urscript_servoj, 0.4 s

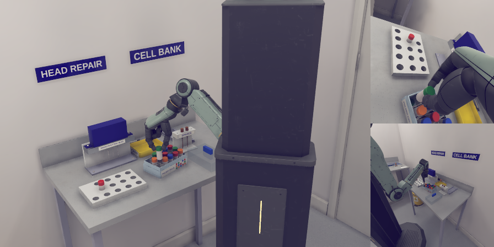R joints -58 2 121 25 -95 -36, 222 419 131, 0 0 -100, -22 98 0, 8, tips 20 37 148, 21 74 150, 9 54 76, -13 52 67. Torso joints 697. Base. Camera -1081 -27 821, 89 23 -40, 23 -97 -4
servoj([-1.0178, 0.0321, 2.1171, 0.4351, -1.6495, -0.6235])
rq_move(238)
set_thumb([0.020, 0.037, 0.148])
set_index([0.021, 0.074, 0.150])
set_middle([0.009, 0.054, 0.076])
set_ring([-0.013, 0.052, 0.067])
set_torso([0.697])
set_base([0.000, 0.000, 0.0000])

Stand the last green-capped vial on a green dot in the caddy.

servoj([-1.0121, -0.0083, 2.0620, 0.4454, -1.5483, -0.6710])
rq_move(255)
set_thumb([0.021, 0.046, 0.146])
set_index([0.023, 0.065, 0.148])
set_middle([0.009, 0.053, 0.076])
set_base([0.000, 0.000, 0.0002])
